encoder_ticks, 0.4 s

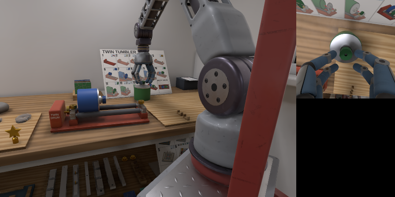R joints 29 34 91 -1 60 81, 799 -285 112, -7 3 -100, -35 -94 0, 40, tips 18 -28 146, 18 28 147, -18 26 146, -18 -26 146. Torso joints 382. Base. Camera 205 420 290, 60 -75 -28, -78 -63 3
2379,2431,3083,2041,2726,2975,40,18,-28,146,18,28,147,-18,26,146,-18,-26,146,382,0,0,2048

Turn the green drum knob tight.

2380,2430,3084,1999,2703,2406,39,18,-28,146,18,28,147,-18,27,146,-18,-27,146,382,0,0,2048
